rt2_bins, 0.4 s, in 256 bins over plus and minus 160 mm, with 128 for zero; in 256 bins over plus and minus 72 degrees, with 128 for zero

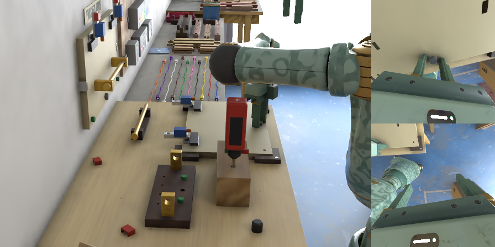R 438 -345 281, -1 1 -100, 57 -82 -1, 110. L 422 -61 30, 0 0 -100, -10 -100 0, 32. Base. Camera -48 1260 593, 44 -81 -38, -88 -47 0

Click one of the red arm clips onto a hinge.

0 128 128 128 128 128 128 0 129 131 147 128 128 129 180 128 128 128
